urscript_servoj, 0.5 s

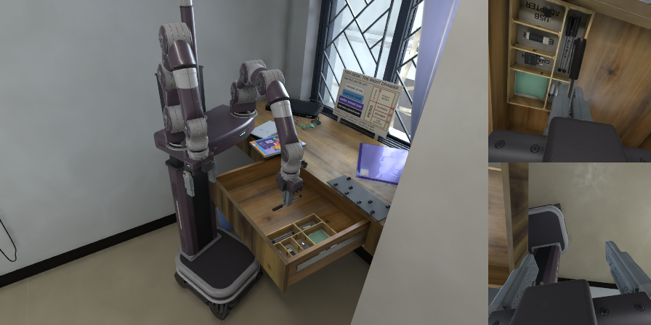R joints 24 -3 28 136 0 19 -24, 256 -278 1065, 1 0 -100, 0 -100 0, 94. L joints -29 44 32 65 -1 40 -75, 469 -36 949, -1 2 -100, -97 26 2, 8. Torso joints 820. Base. Camera 918 -827 1696, -55 64 -54, 77 64 -1
servoj([0.4215, -0.0586, 0.4837, 2.3757, -0.0054, 0.3299, -0.4170]) # right
rq_move(0) # right
servoj([-0.5069, 0.7680, 0.5613, 1.1357, -0.0200, 0.6949, -1.3077]) # left
rq_move(233) # left
set_torso([0.820])
set_base([0.000, 0.000, 0.0000])

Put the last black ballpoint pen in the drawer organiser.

servoj([0.4234, -0.0581, 0.4836, 2.3753, -0.0006, 0.3307, -0.4233]) # right
servoj([-0.5509, 1.0858, 0.5181, 0.9220, -0.0046, 0.6228, -1.3539]) # left
rq_move(255) # left
